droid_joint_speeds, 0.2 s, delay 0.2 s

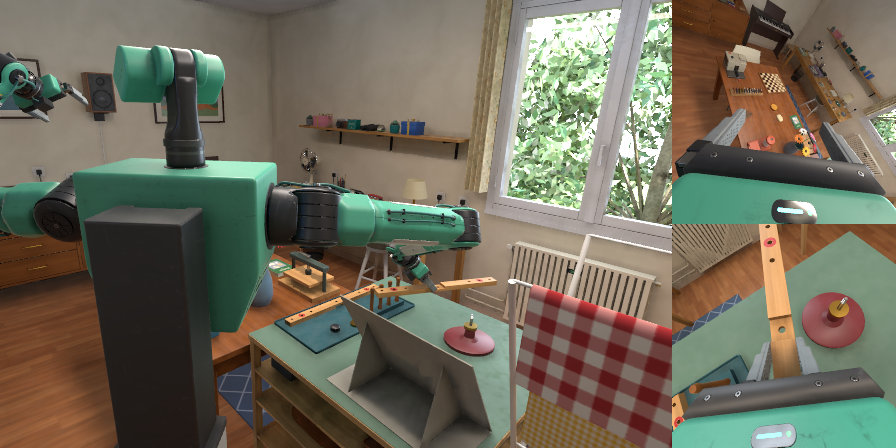R joints 71 63 -98 82 -139 71 109, 624 -621 167, 22 -61 -76, -94 -33 -1, 35. L joints 17 85 39 117 -96 84 52, 468 514 746, 90 0 -44, 19 -89 41, 110. Torso joints 800. Base. Camera -721 -315 786, 96 3 -29, 4 -100 3

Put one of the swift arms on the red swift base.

[-0.14, 0.09, 0.06, -0.25, 0.15, 0.04, 0.20, 0.77, 0.00, 0.00, 0.00, 0.00, 0.00, 0.00, 0.00, 0.00, 0.000, 0.000, 0.000, 0.00]
